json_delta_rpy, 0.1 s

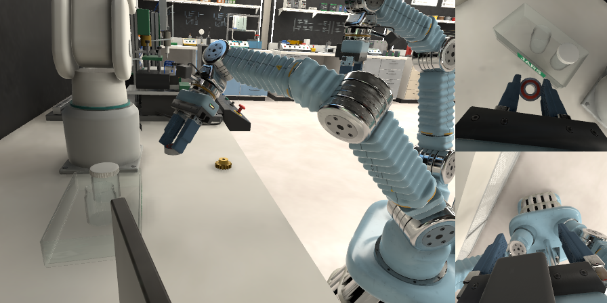R 307 59 248, 0 0 -100, 0 -100 0, 94. L 551 493 136, 10 63 -77, 99 -16 0, 37. Camera 100 955 359, 52 -78 -35, -82 -57 5

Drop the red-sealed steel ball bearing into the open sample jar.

{"left": {"position": {"x": 1.5, "y": 15.0, "z": -0.8}, "rotation": {"roll": 0.0, "pitch": 0.0, "yaw": -1.0}, "grip": 0.29}}
